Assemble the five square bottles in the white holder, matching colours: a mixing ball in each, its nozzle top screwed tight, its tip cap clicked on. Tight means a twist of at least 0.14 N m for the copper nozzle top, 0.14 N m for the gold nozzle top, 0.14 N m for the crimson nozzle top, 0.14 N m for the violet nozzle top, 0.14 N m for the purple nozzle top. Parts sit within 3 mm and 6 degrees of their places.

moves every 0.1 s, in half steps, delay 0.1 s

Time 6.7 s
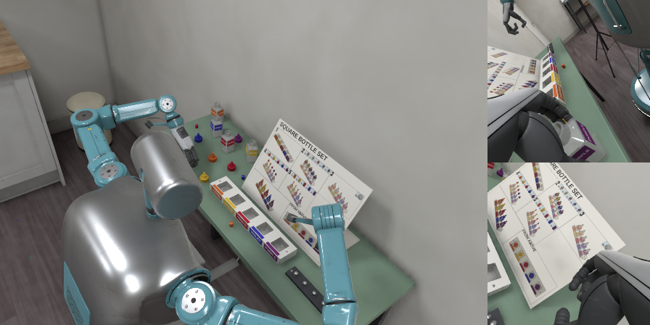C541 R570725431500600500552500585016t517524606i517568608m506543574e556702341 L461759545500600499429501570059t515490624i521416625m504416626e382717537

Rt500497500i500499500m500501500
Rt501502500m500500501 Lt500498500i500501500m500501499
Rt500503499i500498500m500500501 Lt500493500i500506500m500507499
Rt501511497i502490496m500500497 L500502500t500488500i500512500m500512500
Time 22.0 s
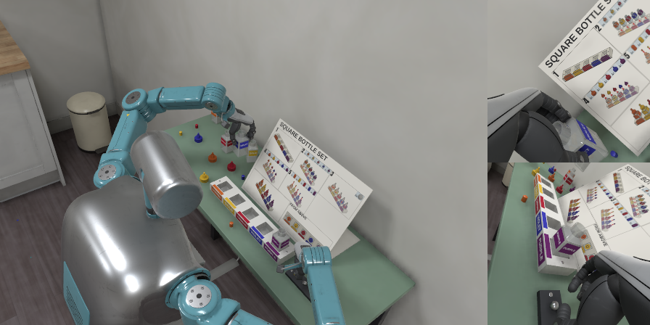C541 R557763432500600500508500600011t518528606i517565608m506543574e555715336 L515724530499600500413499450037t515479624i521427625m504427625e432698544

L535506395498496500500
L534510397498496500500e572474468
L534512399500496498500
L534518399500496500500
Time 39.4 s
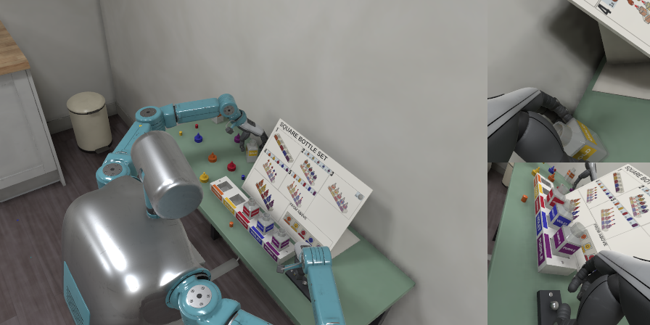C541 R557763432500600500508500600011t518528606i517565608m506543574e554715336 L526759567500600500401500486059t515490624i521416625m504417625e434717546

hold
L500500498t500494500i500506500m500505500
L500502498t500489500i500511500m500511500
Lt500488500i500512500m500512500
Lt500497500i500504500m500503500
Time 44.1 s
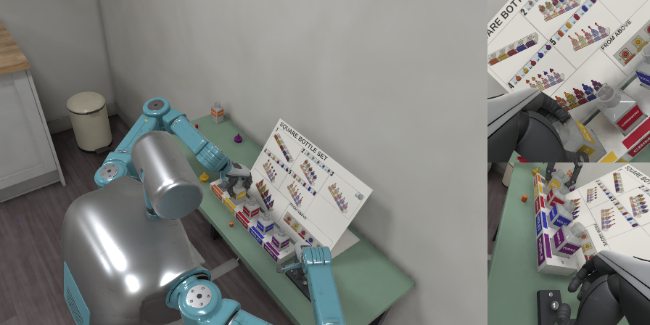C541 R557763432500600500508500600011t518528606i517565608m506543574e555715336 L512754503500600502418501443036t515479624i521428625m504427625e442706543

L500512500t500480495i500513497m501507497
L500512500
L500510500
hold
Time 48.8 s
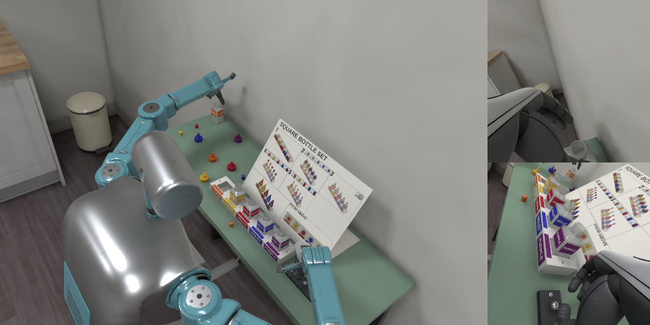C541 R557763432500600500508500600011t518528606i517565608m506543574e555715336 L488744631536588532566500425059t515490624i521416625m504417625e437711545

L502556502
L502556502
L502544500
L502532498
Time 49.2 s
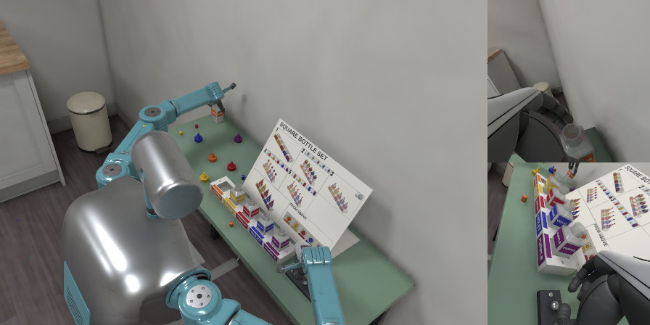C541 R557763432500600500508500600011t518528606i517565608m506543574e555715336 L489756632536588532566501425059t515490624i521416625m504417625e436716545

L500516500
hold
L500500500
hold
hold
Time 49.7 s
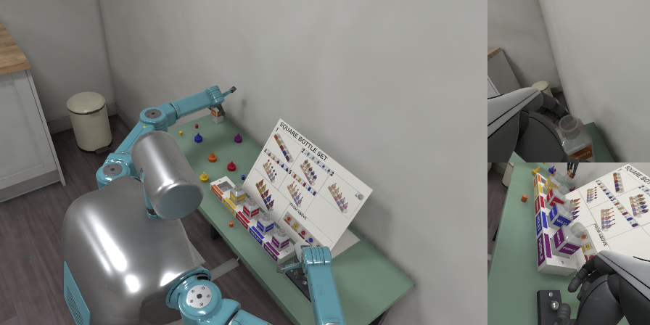C541 R557763432500600500508500600011t518528606i517565608m506543574e555715336 L489759632536588532566501425059t515490624i521416625m504417625e436718545

hold
hold
hold
L498500500
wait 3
L500502500t500494500i500505500m500505500
Lt500488500i500511500m500511500
Lt500488500i500512500m500512500
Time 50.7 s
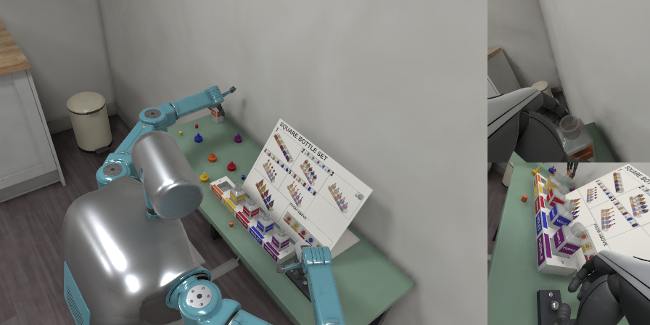C541 R557763432500600500508500600011t518528606i517565608m506543574e555715336 L489759632536588532566501425057t515489624i521417625m504418625e436718545

Lt500497500i500504500m500503500
Lt500495499i500503499m500501500
Lt501487497i500507498m500503499
Lt501480495i500512497m500506498
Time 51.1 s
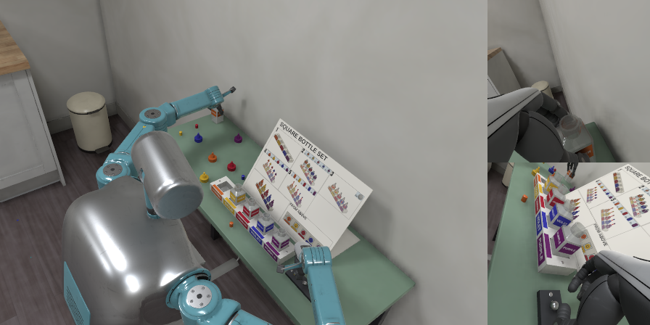C541 R557763432500600500508500600011t518528606i517565608m506543574e555715336 L489759632536588532566501425040t515481624i521426625m504426625e436718545

L500498498500502500500
L502486498500504500500t501481496i500514497m500508498
L501474494500506500500
L502466475500514500500
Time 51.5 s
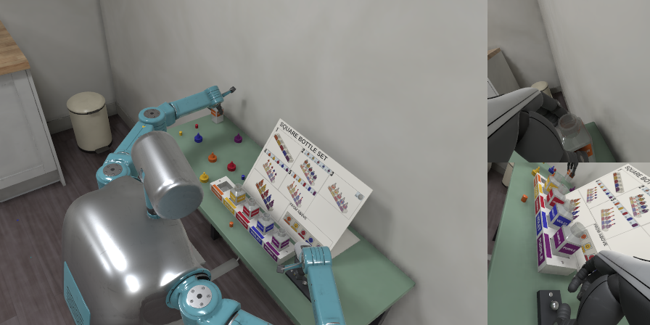C541 R557763432500600500508500600011t518528606i517565608m506543574e555715336 L489758631536588532565501424037t515478624i521427625m504426625e435717545

L503464455500526500500
L503468433500534500500e414484508
L507472418500536500500e415486502
L508478412498538500500
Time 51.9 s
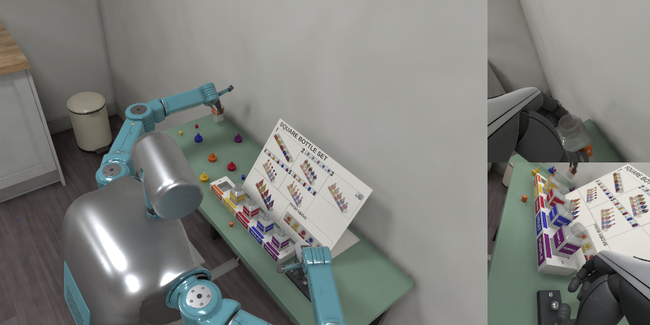C541 R557763432500600500508500600011t518528606i517565608m506543574e554715336 L490750620541588525549501413037t515479624i521428625m504427625e418714547

L508480412498540500500
L507486410498540500500
L509486409498538500500
L509488409498538500500
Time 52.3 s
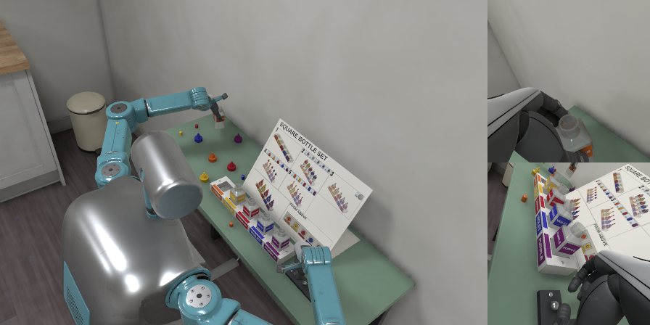C541 R557763432500600500508500600011t518528606i517565608m506543574e554715336 L491747603546588514526502404037t515479624i521428625m504427625e407714546

L511490407498540500500
L511490407498540500500t503480495
L509492409498540498500
L509492409498540498500
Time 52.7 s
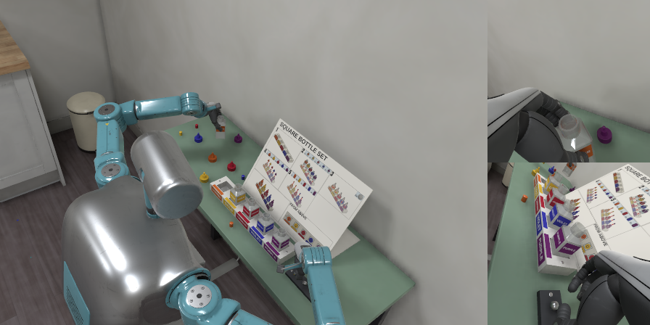C541 R557763432500600500508500600011t518528606i517565608m506543574e554715336 L494744583548588501499502400037t515479624i521428625m504427625e399714544

L511494407498540500500
L513494407498538500500
L511496409498538500500
L509496409498540500500
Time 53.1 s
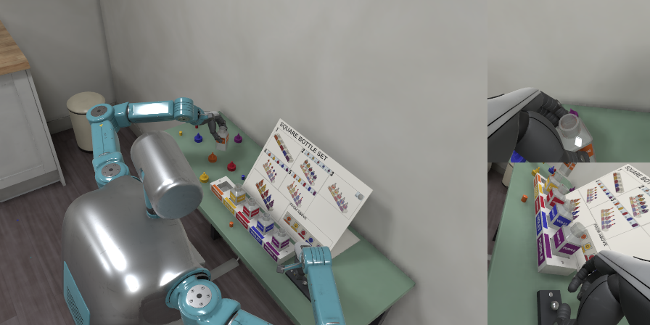C541 R557763432500600500508500600011t518528606i517565608m506543574e554715336 L496743563546588487471501404036t516479624i521428625m504427625e394715543

L511496409500540500500e494494499
L511500409500538500500e500492500
L511502409498538500500
L512506411498538500500
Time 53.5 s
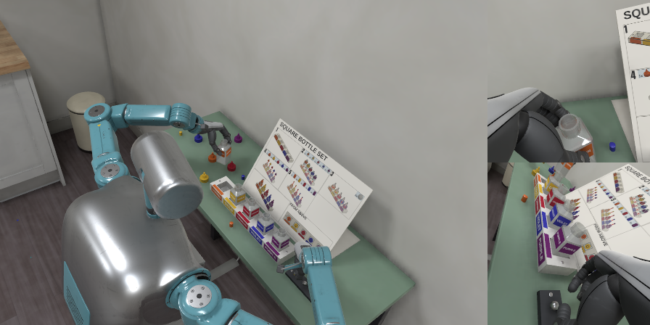C541 R557763432500600500508500600011t518528606i517565608m506543574e555715336 L498742543540588475445501417036t516479624i521428625m504427625e393714542

L510510415498538500500
L510516425498534500500
L509522442500528500500
L505526467500518500500
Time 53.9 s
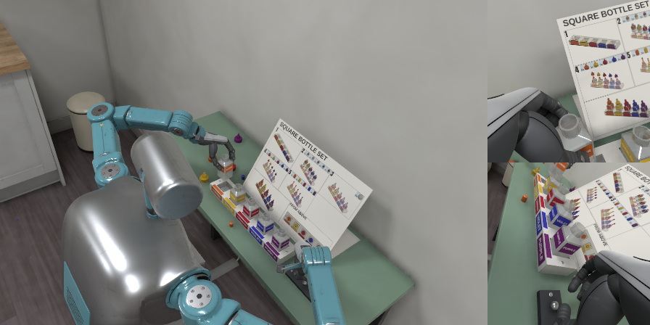C541 R557763432500600500508500600011t518528606i517565608m506543574e555715336 L500744524532588464425501434036t516479624i521428625m504427625e395714543

L502526486500510500500
L499516496
hold
hold
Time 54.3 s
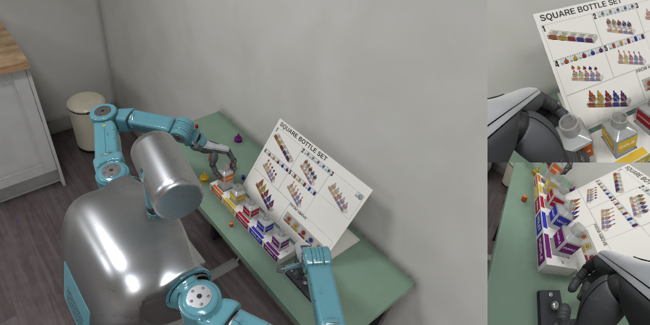C541 R557763432500600500508500600011t518528606i517565608m506543574e555715336 L500749519528588462419501442036t516479624i521428625m504427625e396715544

Lt501480495
hold
L500502502500502500500
L501506504
L501510504
L500510502
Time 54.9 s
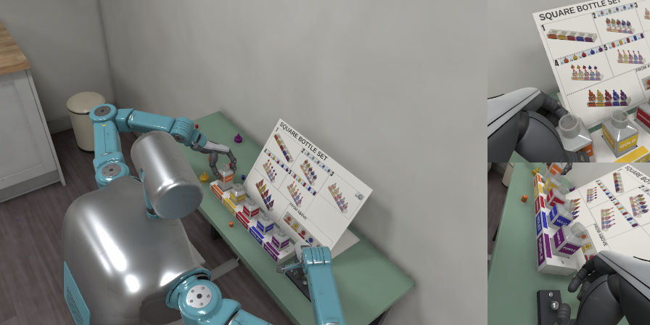C541 R557763432500600500508500600011t518528606i517565608m506543574e555715336 L500750520528588462418501442036t516479624i521428625m504427625e396716544

L500510500
L500510500
L500510500
L500512500
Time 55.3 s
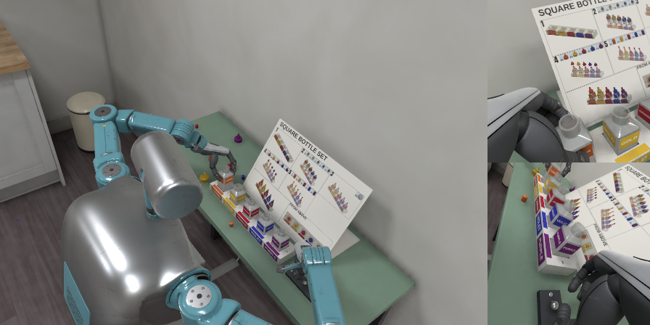C541 R557763432500600500508500600011t518528606i517565608m506543574e555715336 L500752520528588462418501442036t516479624i521428625m504427625e396716544

L500510500
L500510500
L500510500
L500512500
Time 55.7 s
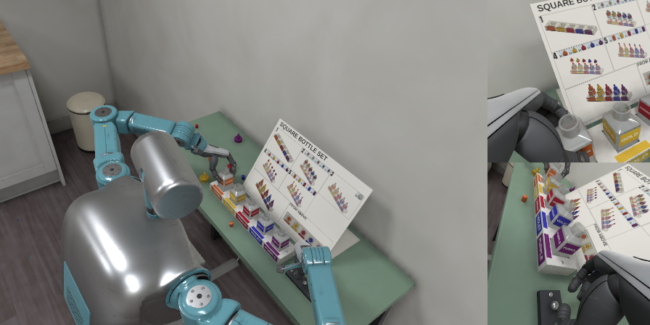C541 R557763432500600500508500600011t518528606i517565608m506543574e555715336 L500754520528588461418501442036t516479624i521428625m504427625e396717543

L500512500
L500510500
L500510500
L500510500
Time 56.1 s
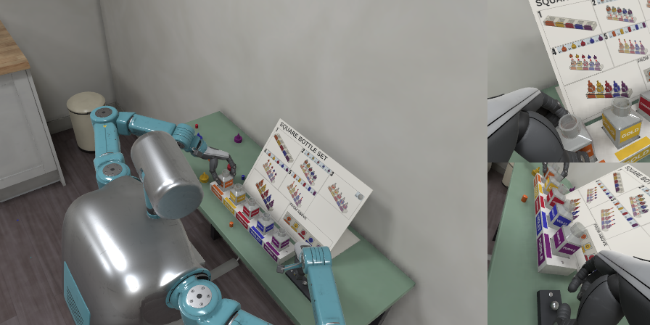C541 R557763432500600500508500600011t518528606i517565608m506543574e555715336 L500757520528588461418501442036t516479624i521428625m504427625e396717543

hold
L500502500
hold
hold
R500512500
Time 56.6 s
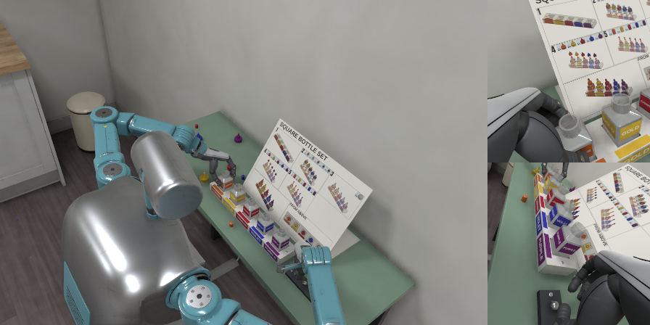C541 R557763432500600500508500600011t518528606i517565608m506543574e555715336 L500758520528588462418501442036t516479624i522428625m504427625e396718543

R502526500
R502532500500500502500
R502532502
R500526502
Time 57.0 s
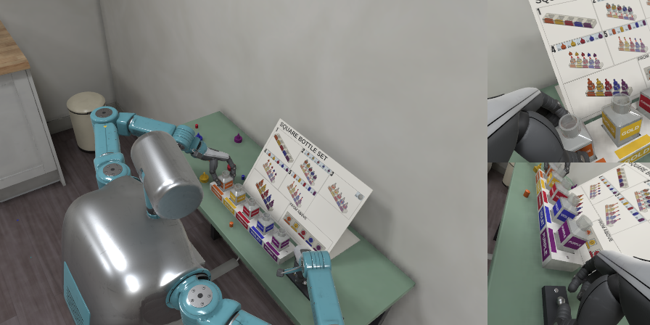C541 R558768432500600500508500600011t518528606i517565608m506543574e555716336 L500758520528588462418501442036t516479624i522428625m504427625e396718543

R500518500
R500510500
R500504500
hold
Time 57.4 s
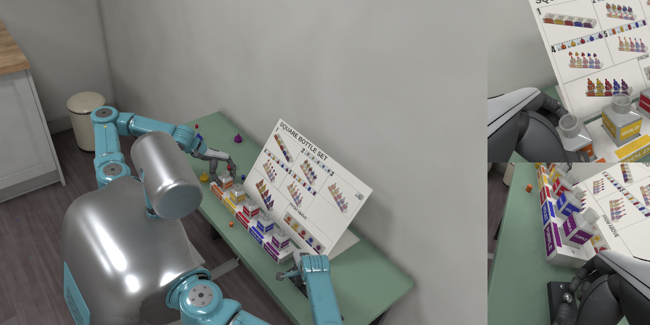C541 R557772432500600500508500600011t518528606i517565608m506543574e555718336 L500758520528588462418501442036t516479624i522428625m504427625e396718543

hold
Rt500505500i500495500 Lt500490498i499506499m500503499
R500502500 L500500500t500501500i500501500m500501500
Ri501495500 Li500499500m500499500
Ri501495500 L500498500t500501500i500498500m500498500
Rt500501500i501495500 L500488500t500501500i500498500m500497500
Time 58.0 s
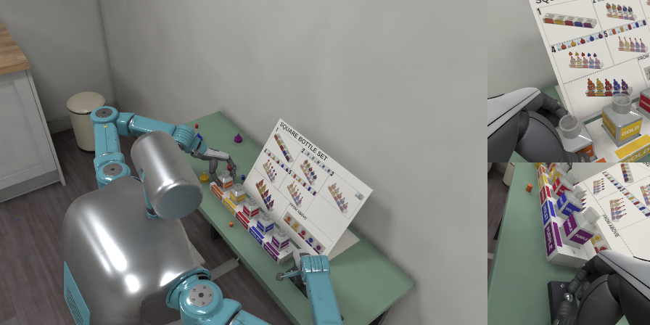C541 R557772432500600500508500600004t518533606i518561608m506543574e555718336 L500758520528588462418501442039t516481624i521427625m504427625e396718543

Rt500497500i500499500 L500474500t500502500i500497500m500497500
Rt500500499i500498499m500500499 L498458500t500508500i500493500m500493500
Rt500502498i500498498m500500497 L495448505502496502500t500507500
Ri500496498 L479454522505486505500
